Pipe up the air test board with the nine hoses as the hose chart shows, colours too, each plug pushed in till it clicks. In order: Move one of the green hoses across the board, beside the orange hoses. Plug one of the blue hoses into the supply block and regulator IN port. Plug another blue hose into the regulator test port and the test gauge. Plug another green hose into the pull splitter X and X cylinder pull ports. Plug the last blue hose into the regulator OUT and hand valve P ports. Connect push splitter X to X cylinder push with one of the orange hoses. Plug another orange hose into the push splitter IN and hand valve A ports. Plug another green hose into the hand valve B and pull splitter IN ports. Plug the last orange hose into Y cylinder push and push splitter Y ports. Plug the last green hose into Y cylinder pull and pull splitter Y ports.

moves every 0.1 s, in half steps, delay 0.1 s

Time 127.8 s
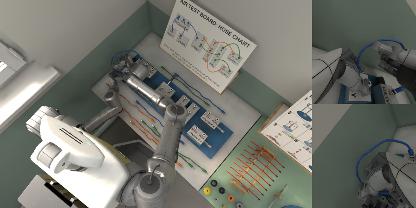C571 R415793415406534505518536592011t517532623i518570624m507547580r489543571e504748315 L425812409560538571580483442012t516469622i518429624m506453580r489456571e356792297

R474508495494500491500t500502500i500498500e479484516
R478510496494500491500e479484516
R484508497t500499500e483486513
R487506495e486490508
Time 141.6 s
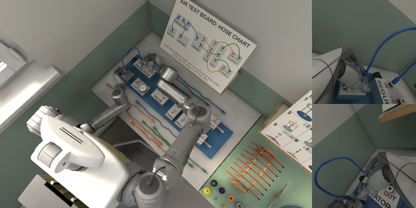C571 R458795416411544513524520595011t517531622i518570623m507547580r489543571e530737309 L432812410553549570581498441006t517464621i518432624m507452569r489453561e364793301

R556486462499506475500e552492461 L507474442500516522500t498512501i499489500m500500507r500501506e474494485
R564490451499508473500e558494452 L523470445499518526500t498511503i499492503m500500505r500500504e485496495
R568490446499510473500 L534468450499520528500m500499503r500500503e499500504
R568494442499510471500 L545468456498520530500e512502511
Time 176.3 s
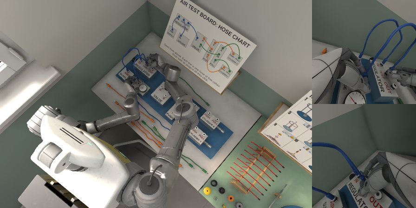C571 R462808420416553508513505599005t517536622i519566623m507548568r489547560e517741315 L449812395551552569582495443005t517465621i519436622m507452568r488453560e368794308

R568478466511508484500t498488500i498511501m500500507r500498507 L493466454498516520500t498512500i498488501m500501508r501502507
R577480460516510481500t498490501i498511503m500500506r500499506 L502458458497518524500t498511503i499489503m500500506r500501506
R578484454521512478500t498490505i499511506m500500505 L511456465499520526500t498511506i499489506r500500504
R574486453523514478500t497488507i499511508m500500503 L519456473499522528500t499506504
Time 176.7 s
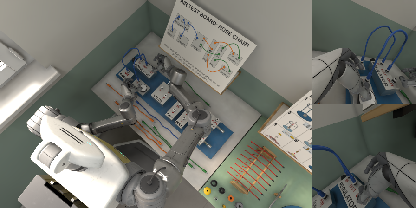C571 R473805416422560515518498598024t515523622i517579624m507547575r489544568e533742304 L447807387551559563576504436025t515478622i517421623m507453577r489456568e363793306

R570488453523516478500t497489510i500510509r500500501 L524456480497522528500t499503502m500500501
R566492452521518478500t498492507i500507506m500500501 L527458487497520526500e523500537
R564494451519518477500i500502503 L528460491499520526500
R562498453517520477500 L531464498499520528500
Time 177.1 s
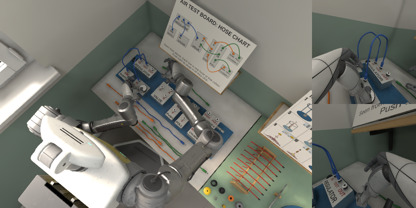C571 R490803408435569533527480594046t512509632i516594634m507547579r489543571e541755284 L451798382547570555564516425037t513486627i516412629m507453580r489456571e365793311

R558500454516522479500t500501500i500499500 L534466503497522528500
R554502453512526478500t500500499e476558426 L535470509497522528500
R552502455509528477500t500499500e474548436 L536476515497522528500
R547502458504528478500t500499500 L537482521497522528500
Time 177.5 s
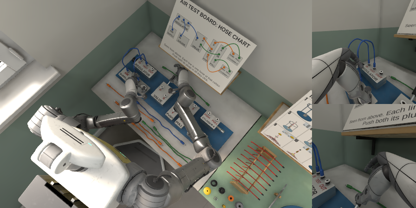C571 R505802398456574551537463585047t512508634i516595636m507547580r489543571e540767266 L458791382538580546545527415038t513486627i516412629m507453580r489456571e372792320

R544506460500528480500 L535488527497522528500
R540508461496528481500 L535494531497522528500e531482563
R537508464491528482500 L534500535497522526500e526480564
R535510466487528483500 L535506539497522526500e525478560
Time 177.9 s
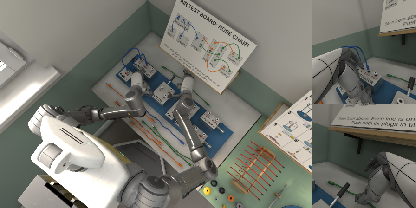C571 R517803390479579558547456577048t511507634i516595636m507547580r489543571e536774256 L466789387528588539525532409038t513486627i516412629m507453580r489456571e379789331

R535510468483528482500 L534512543497522526500e524476556
R535510468479526484500 L532514543497524528500
R534510470476522485500 L530518543497524528500
R534510472474520487500 L532520543497524526500
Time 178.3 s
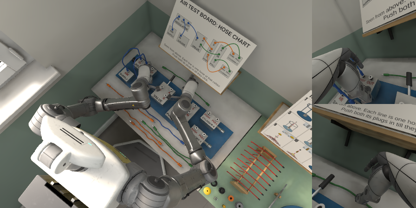C571 R526805383500586551556458571048t511507634i516595636m507547580r489543571e536774254 L473792396515593533503533406038t513486627i516412629m507453580r489456571e384785343

R536510474470520486500e513482525 L530524543497522526500
R536510474468518488500e517480530 L530526543497524526500
R538510475468514488500e516480532 L529526540497524526500
R538512475465512489500e513480529 L527526540499524524500
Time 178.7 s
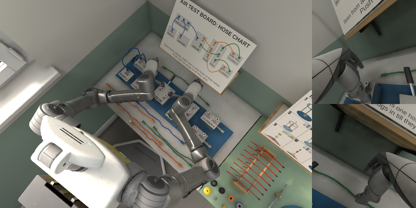C571 R535807376514593533563466570048t511507634i516595636m507547580r489543571e539771257 L479797405501596530481529406038t513486627i516412629m507453580r489456571e389779353

R539510475465510489500e512478533 L525528538499524524500
R539510475465510489500e510478533 L526530536497524526500
R541512477465508489500e510480534 L526532536497524526500
R541512477465508489500e508478534 L526532536497524526500
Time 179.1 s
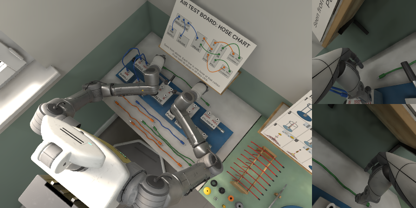C571 R544810370523597509566477572048t511507634i516595636m507547580r489543571e541767262 L484803413488595529461522411038t513486627i516412629m507453580r489456571e394773360

R543516478463506489500 L524536533499524526500
R540514481465504489500 L523534531499522524500
R538516483469504490500 L521536527498520522500
R533516486473504491500 L520532522498518520500
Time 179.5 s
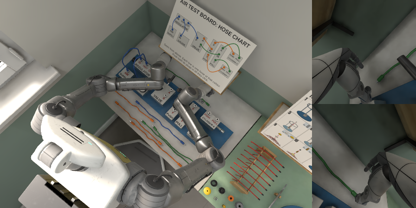C571 R552813365530595487568489573048t511507634i516595636m507547580r489543571e543763268 L488810420476592531445513417038t513486627i516412629m507453580r489456571e401767366

R527518489477502491500 L515532519499518516500
R522518494481500492500 L510532512499514514500
R517522497485502493500 L509530508500510510500
R508518500491502494500 L506522503499506506500
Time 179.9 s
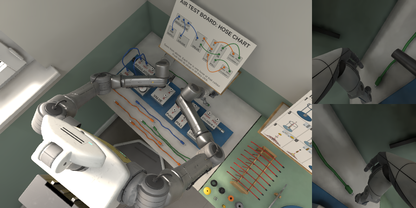C571 R560817362536588468569499573048t511507634i516595636m507547580r489543571e542761273 L492818425466588533433502426038t513486627i516412629m507453580r489456571e407764367

hold
hold
L498496498
hold
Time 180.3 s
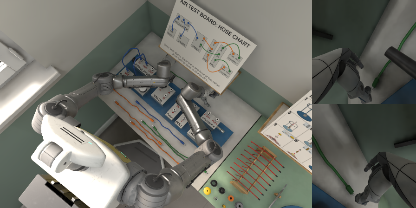C571 R561819362538585464569500572048t511507634i516595636m507547580r489543571e541761275 L493821426464587534431500427038t513486627i516412629m507453580r489456571e409764367

hold
R500498500
hold
R498498500
R498498500
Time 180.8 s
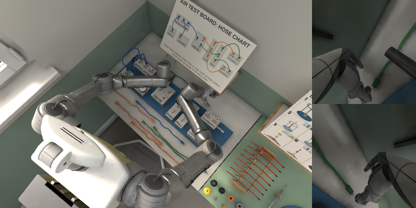C571 R561819362538585464569500572048t511507634i516595636m507547580r489543571e541761275 L493821426464587534431500427038t513486627i516412629m507453580r489456571e409764367

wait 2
R496508497 L498508498500502500500
R495518495 L497518495
R495524495 L497524495e507502497
R496522497 L498524498
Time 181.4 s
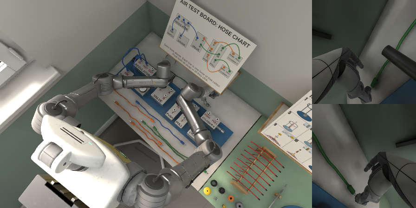C571 R561821362537585464569500572048t511507634i516595636m507547580r489543571e540762275 L493823426464587534431500428038t513486627i516412629m507453580r489456571e409764366

R498518498 L498518500
R498512498 L498512498
R498506498
L498500498
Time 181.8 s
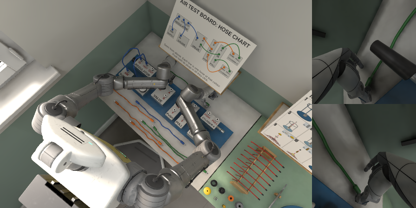C571 R561825362537585464569500572048t511507634i516595636m507547580r489543571e539764275 L493827426464587534431500428038t513486627i516412629m507453580r489456571e410765365

hold
hold
R498500500t501504497i500498498 L498502500t501496496i501503496
R498504500t502507493i501494494 L498504500t502493495i501507494
R498504498t503509490i501491491e500496508 L498504498t502490496i501510496
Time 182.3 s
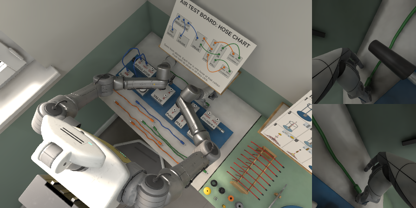C571 R561826362538585464569500572047t512508633i516594635m507547580r489543571e538764275 L493827425464587534431500428036t513485626i516412628m507453580r489456571e410765365

R498504498t503510491i501490490 L498502498t502492498i501510498
R500504498t502510495i500491494 L498502498i501510500
R498504500t502508498i501491497 L498502498t501497500i501505500
R498504500i501490500 L498502498500502500500t501497500i501505500
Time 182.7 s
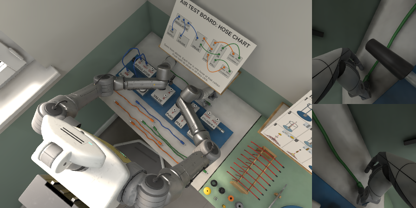C571 R561828362538585464569500572028t515521622i517582624m507547580r489543571e539764276 L493828425464587534431500428020t515475622i517425623m507453580r489456571e410765365

R498504500t498495504i500498500 Lt501495500
Rt499499501i501495498m500500498r500500498 L498504500
R500504498t500503498i501494498m500500497r500500497 Lt500500499i500501500
Rt500504497i501493498m500500497 Lt500494499i501508498m500500499r500500499
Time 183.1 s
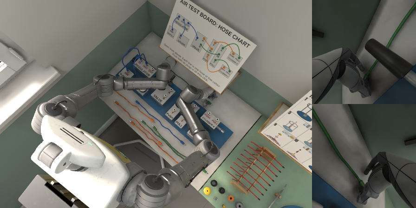C571 R561828362538585464569500572022t515523624i517574623m507547579r489543571e538764276 L493828426465587535430500429014t516471622i518428623m507453580r489456571e410765365

Rt501508498i501493499m500500497r500501498 Lt501486496i503516494m500500497r500500497
Rt500508499i501493499r500501498 Lt502477492i504523489m500500496r500500497
Rt500508499i501493499 Lt499503502i499494503m500500502r500500502
Rt500508499i501494499m500500499 Lt499507503i498490505m500500502
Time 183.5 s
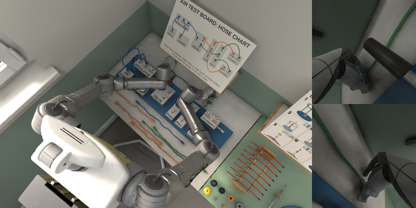C571 R561829362538585464569500572011t516529621i519565621m507547575r489544567e538764276 L493829426465587534430500429001t518463620i519439620m507453577r489456569e410765365

R498500498t500508499r500500499 Lt498508503i498488505m500500502
Rt500508499i500497499m500500498r500500498 Lt499507502i499491503m500500501
Rt500505499i501494499m500500497r500500497 Lt501497501i500501502
Rt500506499i502492498m500500497 L496506499t501495500i500504501
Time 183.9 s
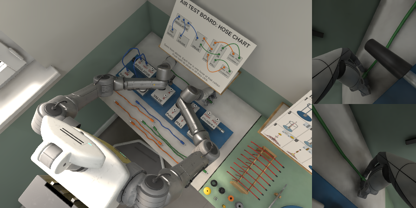C571 R561829361538586464569500572002t517536620i519561620m507547574r489544566e538764276 L493828425465587535430500429011t516469622i518431623m507453579r489456572e410765365

R500502500t500507498i502491497m500500497r500501497 Lt501494499
R498504500t500510497i501490496m500500497r500501497 Lt501493500i501505500
Rt501510497m500501497 L494510499t501495500i501505500
Rt500511497r500501498 Lt501495500i501506500
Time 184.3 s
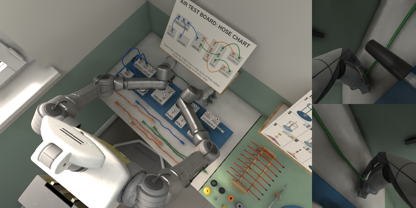C571 R561829362538586464569500572002t517535621i521559621m507547570r489545563e538764276 L493828425465587535430501429005t517464622i518432624m507454580r489456572e410765365

R498506498t501511497 Lt501494500
Rt501511497 Lt500499500i500503500
Rt501511497 Lt500496498i501505498m500499499r500500499
R498500498t501511497 L494504499t501491496i502511495m500500497r500500497
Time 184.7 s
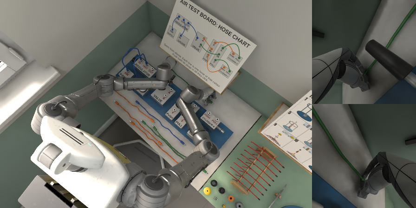C571 R561829362538586464569500572002t517535621i520559621m507548568r489546560e538764276 L493828425465587535430501429000t518459623i518434624m507454580r489456572e411765365

R498492498t501511497 L494494499t501487494i503514493m500500496
R501478494502502502500t501510497 L498476498498498498500t501487495r500500497
R504460489507502505500t501509497i502491497 L505454497495496493500t501489496i502510496m500500497r500500497
R507450483513502509500t500505499i501495499 L508440491494494487500t500493498i500506498m500500497r500500497
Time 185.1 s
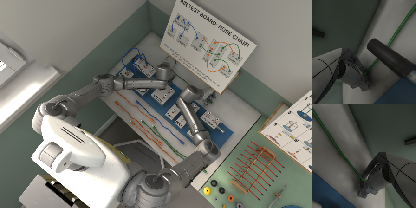C571 R561827362537586464570500572002t517535622i519559622m507548568r489546560e539764275 L493827426465587534430500428000t518459622i519436623m507453576r489456569e409765365

R510448478517502509500t500505499i501496499 L509436485494492480500t500495498i500505498m500500497r500500497
R513448474520502512500t500506498i500495497e537490448 L508440479490490476500t500494498i500506498m500500497r500499497e480498508
R514450472526502515500t501508497i501493496e536490440 L508446471489490473500t500492497i501507497m500500497r500499497
R512456472528502516500t500509497i501492496e531494435 L505454466491490472500t501491496i502509496m500500497r500499497
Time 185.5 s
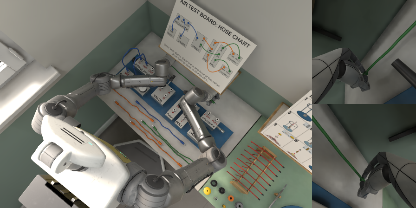C571 R563817358530592474570497571002t517535622i520559622m507548568r489546560e546762265 L496815422476593528435505425000t518459622i519435623m507453572r489456565e405765367

R512462472528502516500t501511496i502491495 L503458462491488472500t501489496i502510496m500499497r500499497
R511464474528502516500t501512496i502490495 L502464458491488472500t501488495i502511495
R511468474528500516500t501512496 L503466456491490472500t501487494i502512494r500499499
R509472473528500516500t501511497 L501470455492490470500t501487494m500499499
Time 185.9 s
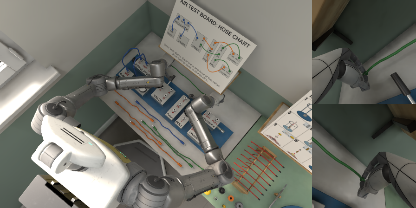C571 R565809353519598493572491569002t517535622i520559622m507548568r489546560e551761251 L498806415494598520443513419000t518459622i519436623m507452569r489454561e400768365

R507474473528500516500t501512496i502489495 L501474453490490469500t501486494i502513494
R503476472527500518500t501513495i502488494 L501478451490490469500t501486494
R503478472527500518500t501511496i502490495 L504480450491492472500t501486494
R503480474527498518500t501513495i502489493e500496435 L504482448491494472500t501486494e481526464
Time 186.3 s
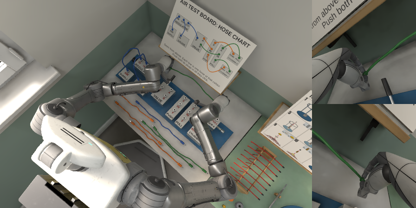C571 R567804349508599513573486567002t517535622i520558623m507548568r489546560e553761237 L499801405514598514452519414000t518459622i519436623m507451568r489454561e395775358

R501482474527498519500t501512496i502490495e498494436 L506486446490496469500t501486494e481526462
R499484473527498519500t501513496i501489494e496496438 L509490445488496469500t501486494e484528456
R497486473526498521500t501513496e491498441 L511494443487496471500t501487495i502511495e487530453
R499488473524496523500t501511496i500490494 L513496441485498471500t501491497i501507497r500499499
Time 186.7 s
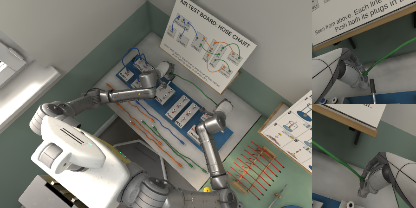C571 R566800344494595531575484564001t517536622i521558623m507548568r489546560e552761223 L502798394534594507460522411000t518459622i519436623m507451568r489454561e391781350

R499490473522496523500t501512495i501488493 L518498438485500471500t501494497i501505498
R499490473522498523500t501511496i501490494 L524500438483502470500
R497492471522498525500t501507497i501494497 L531502437483502472500i501506498e501520455
R500494469519496526500t501505498i501496498 L537502436481504474500t501493498e500508482
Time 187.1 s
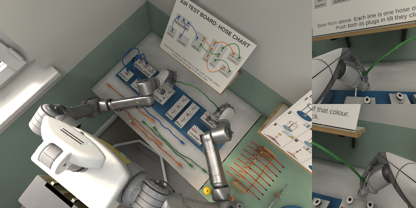C571 R566798340480588544576485564002t517535622i519558623m507548568r489546560e551760211 L506797382550587500464520409000t518459622i519435623m507451568r489453560e389786339

R502494470517496526500t501506498i501495498 L543504435481506474500t501493498e499498504
R504496470515496527500 L549506436478506475500e507496507
R503496472515498527500 L553508437476508477500t501491497i501508497e516494511
R503498472513498527500 L557508438476508479500t501490496i502509496e527498497
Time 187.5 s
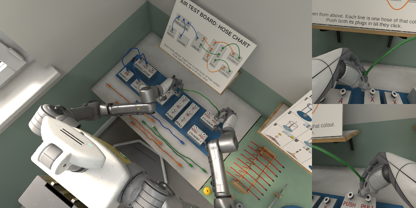C571 R566796334462574555576492564002t517535622i520558623m507548568r489546560e551755202 L516797367566573485465513407000t518459622i519435624m507451568r489453560e389787336

R501498474513498525500t501505498 L554514443477506481500t501489495i502511495e533504478
R501500476512498523500 L550520451481506484500t501487495i502512495
R498504481510500520500 L545526458482506486500t501486494i502513494
R494506489507500516500 L534530470486504489500t501486494
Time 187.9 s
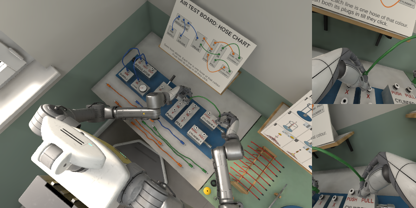C571 R566796329449560561576500565002t517535622i520558623m507548568r489546560e553749197 L529800354574560471461504408000t518459622i519436623m507451568r489453560e396788333

R489510496506500511500 L522532482491502492500t501486494
R490506500505500507500 L510526490496500497500t501486494
L503512496t501490496i502509496
Lt501494497i501505498
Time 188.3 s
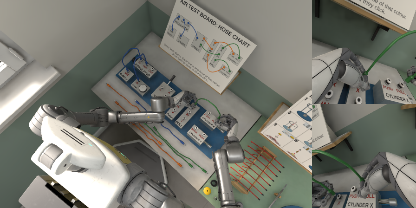C571 R565797327443552564576504565002t517535622i520558623m507548568r489546560e553748196 L535806350577554465460499409000t518459623i519436624m507451568r489453560e400789327

hold
R498498500
hold
hold
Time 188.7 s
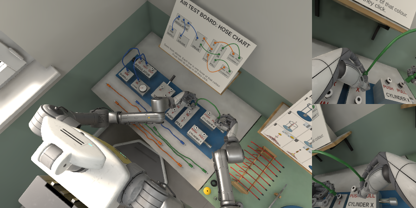C571 R565798327443552564576504565002t517535622i520558623m507548568r489546560e553748196 L535806350577554466460499408000t518459622i519436624m507451568r489453560e400789326

L496498501
hold
hold
hold
R498500502 L500502500493500493500
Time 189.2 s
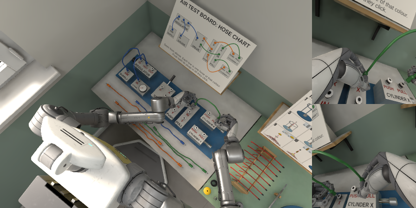C571 R565798327443552564576504565002t517535622i520558623m507548568r489546560e553747196 L535806350577554466460499408000t518459622i519436624m507451568r489453560e400789327

R498504502502500498500 L500508500488500489500
R498506502 L500510500491500492500
R498506502 L498508500
R498504500 L498506502
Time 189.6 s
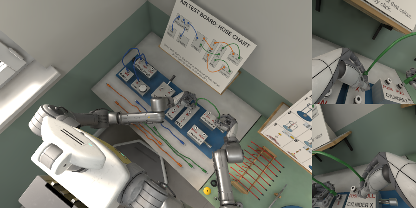C571 R565799328444552564576503565002t517535622i520558623m507548568r489546560e553748197 L535808350579549463460496409000t518459622i519436624m507451568r489453560e400790325

R496506499 L498508502
R496508499 L498508500
R498508500 L496508499
Rt501506499i501494497 Lt501493498i501506498
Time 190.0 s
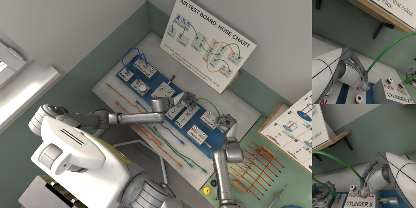C571 R565800328443552564576503565002t517535622i520558623m507548568r489546560e553749197 L535809350579548463460496409000t518459622i519436624m507451568r489453560e400790324

R498504500t501508498i501493496 L498504500t501491497i501508497
Rt501509498i501492496 Lt501490496i501509496
Rt501511497i502491495 Lt501489496i501510496
Rt501512496i502490494 Lt501487495i502512495
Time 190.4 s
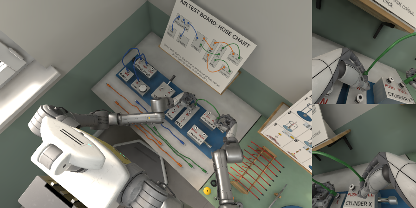C571 R565801328444552564576503565002t517535622i520558622m507548568r489546560e553749198 L535810350579548463460496409000t518459622i519436623m507451568r489453560e400790324

Rt501514496i502489494 L498500500t502486494i503513494
Rt501510497i502491495 Lt501489496i502510496
Rt501503499i501497498 Lt500496499i500503499
Rt500499500i500501500 Lt500501500i499500500
